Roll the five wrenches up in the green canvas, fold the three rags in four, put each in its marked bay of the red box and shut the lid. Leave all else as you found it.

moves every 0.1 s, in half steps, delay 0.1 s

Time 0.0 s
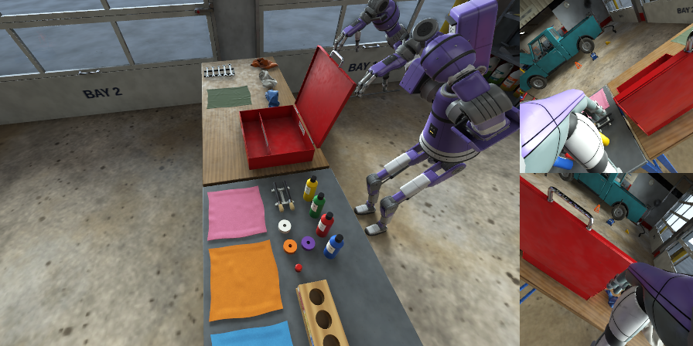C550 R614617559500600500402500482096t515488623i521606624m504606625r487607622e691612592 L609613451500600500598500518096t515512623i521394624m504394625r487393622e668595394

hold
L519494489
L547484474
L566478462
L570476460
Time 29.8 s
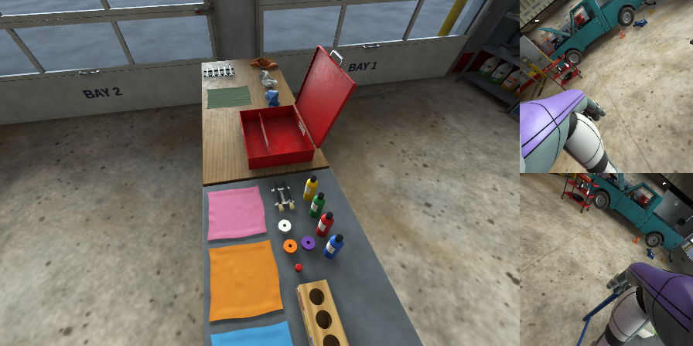C550 R640617032500600500401500485096t515488623i521606624m504606625r487607622e718612063 L670600000500600500599500515096t515512623i521394624m504394625r487393622e711592000

hold
hold
hold
hold
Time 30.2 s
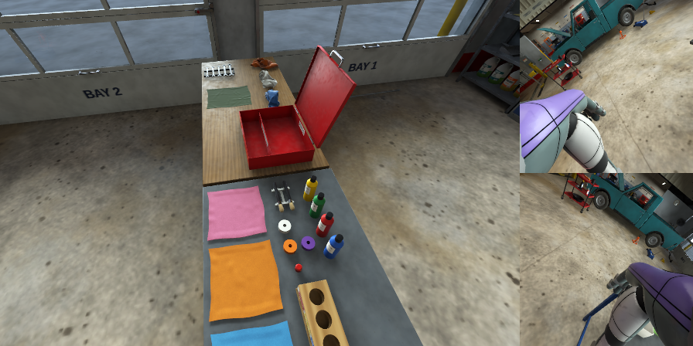C550 R640617032500600500401500485096t515488623i521606624m504606625r487607622e718612063 L670600000500600500599500515096t515512623i521394624m504394625r487393622e711592000

B504500500
B508500500
B513500500
B517500500
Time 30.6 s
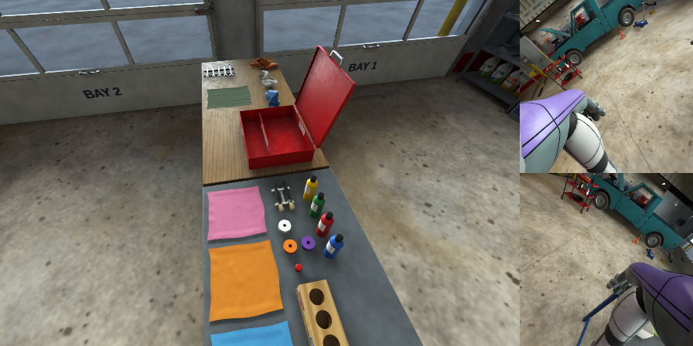C550 R638617032500600500401500485096t515488623i521606624m504606625r487607622e716612063 L669600000500600500599500515096t515512623i521394624m504394625r487393622e710592000

B521500500
B525500500
B529500500
B533500500
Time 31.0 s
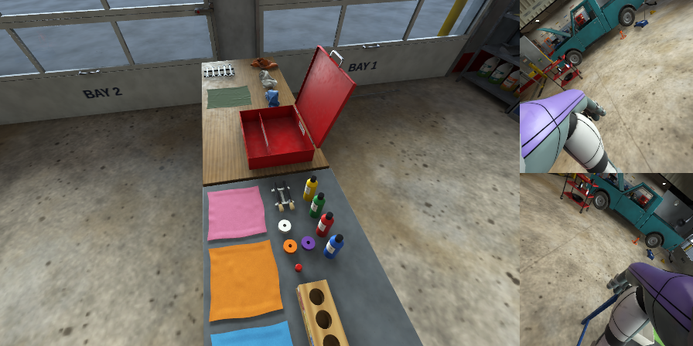C550 R629617030500600500401500485096t515488623i521606624m504606625r487607622e708612062 L659600000500600500599500515096t515512623i521394624m504394625r487393622e701592000

B537500500
B541500500
B544500500
B547500500
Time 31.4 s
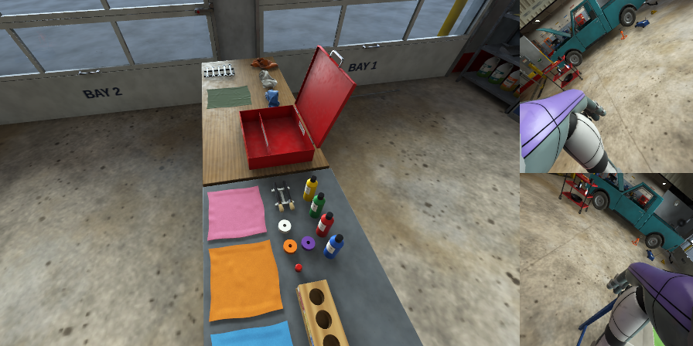C550 R612617028500600500401500485096t515488623i521606624m504606625r487607622e692612059 L642600000500600500599500515096t515512623i521394624m504394625r487393622e685592000

B550500500
B553500500
B557500500
B558500499
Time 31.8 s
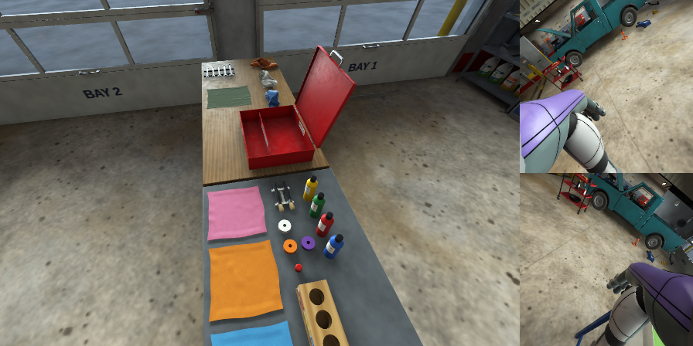C550 R589617024500600500401500485096t515488623i521606624m504606625r487607622e670612056 L620600000500600500599500515096t515512623i521394624m504394625r487393622e663592000

B562500499
B563500500
B567500500
B568500500
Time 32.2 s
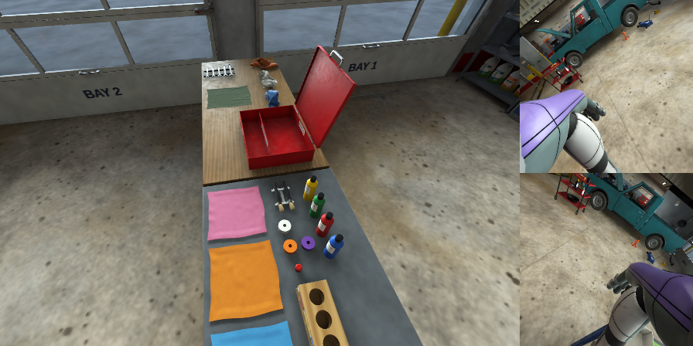C550 R566617021500600500401500485096t515488623i521606624m504606625r487607622e643612052 L596600000500600500599500515096t515512623i521394624m504394625r487393622e636592000

B568500500
B569500500
B571500500
B573500500
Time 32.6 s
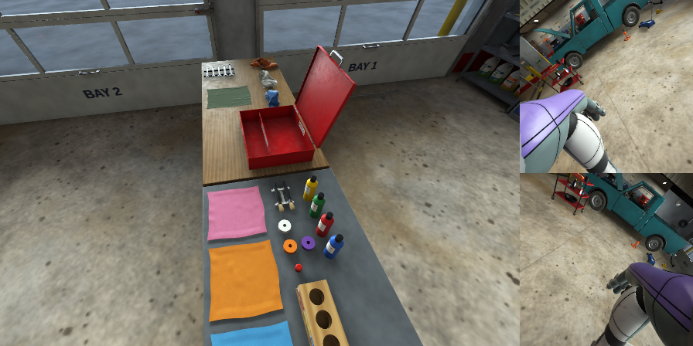C550 R532617016500600500401500485096t515488623i521606624m504606625r487607622e613612047 L562600000500600500599500515096t515512623i521394624m504394625r487393622e606592000

B573500500
B574500500
B574500500
B575500500
